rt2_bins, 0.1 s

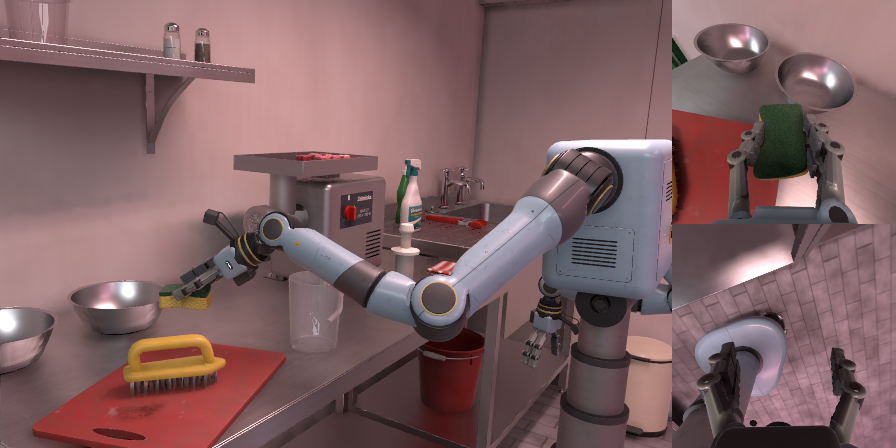R 194 -278 655, 5 -5 -100, -29 -96 3, 104. L 649 613 968, 76 35 -55, 47 -88 8, 49. Camera -231 1379 1311, 56 -81 -18, -82 -57 4

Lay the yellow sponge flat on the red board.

0 128 128 128 128 128 128 0 118 138 117 133 127 126 141
